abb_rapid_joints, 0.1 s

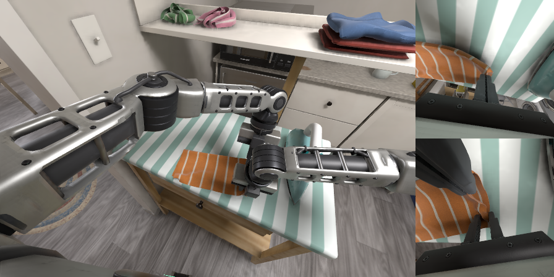R joints 67 33 -98 118 54 -79 98, 343 -78 874, 15 3 -99, -12 -99 -5, 19. L joints 81 -11 -102 51 104 -89 -131, 411 -82 925, -32 7 -95, -22 -98 0, 1. Torso joints 484. Base. Head 9 49. Camera 117 12 1354, 65 10 -75, 15 -99 0
T_ROB_R: MoveAbsJ [66.8,33.1,-98.4,118.4,53.8,-79.4,97.6], vmax, fine, tool0;
T_ROB_R: g_MoveTo 19.4;
T_ROB_L: MoveAbsJ [80.9,-11.4,-101.6,50.8,103.9,-89.2,-131.1], vmax, fine, tool0;
T_ROB_L: g_MoveTo 1.3;
Set_torso [483.9];
Set_base [0.0,0.0,0.0];
Set_head [8.6,48.6];

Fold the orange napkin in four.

T_ROB_R: MoveAbsJ [66.6,32.7,-98.5,118.0,53.5,-79.4,97.8], vmax, fine, tool0;
T_ROB_R: g_MoveTo 13.4;
T_ROB_L: MoveAbsJ [80.9,-11.4,-101.5,50.8,103.9,-89.2,-131.1], vmax, fine, tool0;
T_ROB_L: g_MoveTo 0.0;
Set_base [0.0,-0.1,0.0];
Set_head [8.7,48.5];
